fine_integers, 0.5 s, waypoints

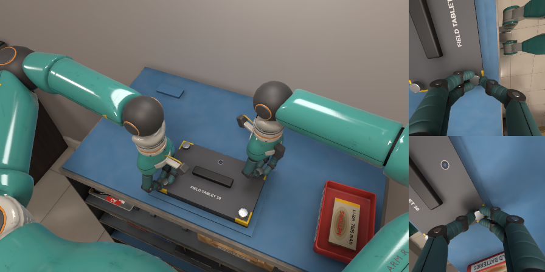R 469 -101 52, -1 0 -100, 90 -43 -1, 6, tips 0 -11 144, 12 12 146, -12 11 146. L 354 98 50, 1 0 -100, -98 21 -1, 6, tips 0 12 144, 12 -12 146, -12 -11 146. Base. Camera 64 -163 700, 55 27 -79, 41 -91 -4
46880,-10106,5172,-26527,-16771,67,595,0,-1117,14350,1151,1245,14626,-1152,1131,14604,35439,9769,5019,-19747,24343,-164,632,0,1183,14417,1152,-1207,14592,-1152,-1111,14571,0,0,0

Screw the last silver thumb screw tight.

46927,-10023,5116,-26575,-16679,54,0,0,1752,12560,1151,-1340,13311,-1151,-1399,13268,35514,9821,5025,-19382,24615,-30,0,0,-1798,12530,1151,1377,13297,-1152,1227,13385,8,5,3
